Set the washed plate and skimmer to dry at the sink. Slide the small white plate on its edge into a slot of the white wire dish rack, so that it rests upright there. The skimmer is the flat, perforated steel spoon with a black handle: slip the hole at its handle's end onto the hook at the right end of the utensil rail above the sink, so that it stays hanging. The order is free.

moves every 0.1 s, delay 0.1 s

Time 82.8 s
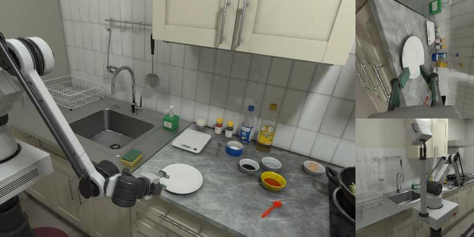C525 R495654429543550576524413543030e395537416

hold
hold
hold
hold
hold
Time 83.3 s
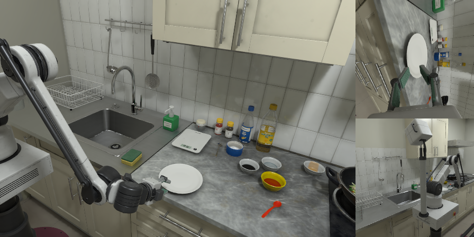C525 R496657429543550575525413544030e397538415

hold
R501508504
R502516508
R502521514
R503520517
R502515517
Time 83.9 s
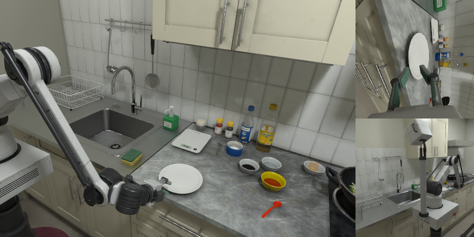C525 R497662431543550575525413543030e400543416

R502511517
R502508514
R502505512
hold
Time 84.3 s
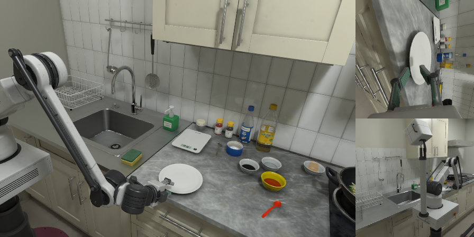C525 R500665436543550575525413543030e402545418

hold
R500500501
R500500500500500500470
hold
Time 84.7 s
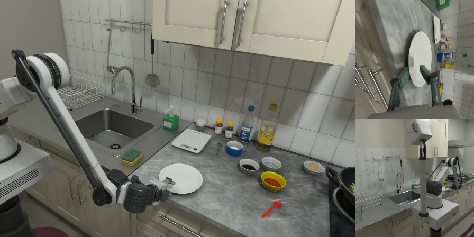C525 R501666437543550575525413544030e403545418

hold
hold
hold
hold
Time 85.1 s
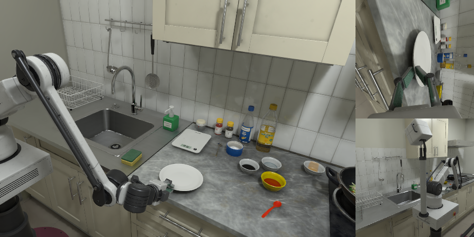C525 R501666437543550575525413544005e403545418

hold
hold
R500493502497501500500
R500485503493501501500
